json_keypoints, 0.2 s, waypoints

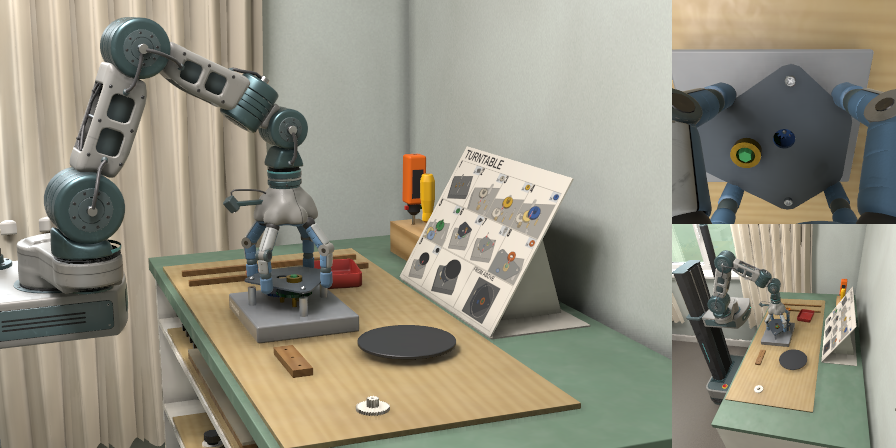R 445 -124 92, 0 0 -100, 71 70 0, 128, tips 0 -72 158, 72 0 159, 0 76 158, -76 0 158. Base. Camera -41 -1891 578, 30 93 -21, 95 -32 -2
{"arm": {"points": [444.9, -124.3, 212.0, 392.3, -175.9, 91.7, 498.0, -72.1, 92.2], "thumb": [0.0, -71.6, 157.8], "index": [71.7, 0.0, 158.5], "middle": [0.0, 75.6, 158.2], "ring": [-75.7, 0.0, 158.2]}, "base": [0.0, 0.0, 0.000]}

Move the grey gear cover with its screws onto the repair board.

{"arm": {"points": [444.2, -125.5, 230.9, 396.9, -171.5, 110.5, 493.1, -78.6, 111.4], "thumb": [0.0, -50.6, 158.5], "index": [38.8, -4.0, 157.5], "middle": [2.0, 41.5, 158.2], "ring": [-41.6, -4.0, 158.2]}, "base": [0.2, 0.0, 0.000]}
